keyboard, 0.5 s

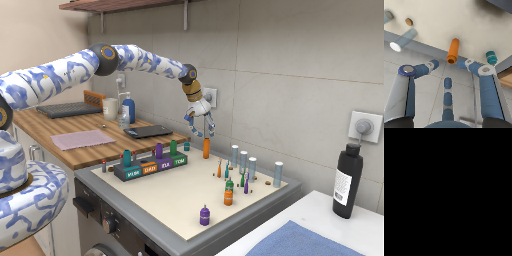R 71 318 1128, 34 92 19, -49 0 87, 42, tips 0 -29 147, 25 15 147, -25 14 147. Base. Camera 441, 1 26 97, 100 -3 0

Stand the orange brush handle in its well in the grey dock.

> f28 w1
